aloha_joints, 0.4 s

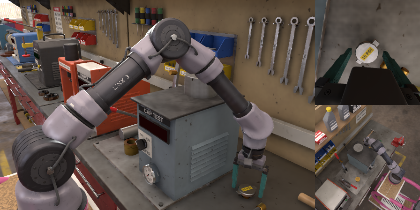R joints 2 50 -23 94 14 49 -71, 811 -290 934, 0 0 -100, 34 -94 0, 80. Camera 123 -709 1542, 55 75 -37, 81 -59 -1
[0.043, 0.873, -0.404, 1.632, 0.240, 0.854, -1.241, 1.00]

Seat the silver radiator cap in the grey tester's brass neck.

[0.044, 0.875, -0.403, 1.629, 0.237, 0.860, -1.241, 0.61]
